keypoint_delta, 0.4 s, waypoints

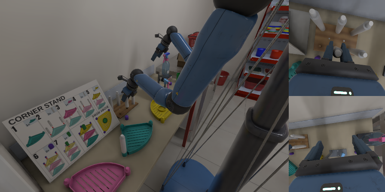R 91 336 1085, -43 86 26, 51 0 86, 94. L -130 515 766, -40 87 28, 57 0 82, 25. Base. Camera 1460, 0 54 84, 100 0 0

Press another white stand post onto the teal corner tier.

R500500500 L524470368471500463506501500 B500500500
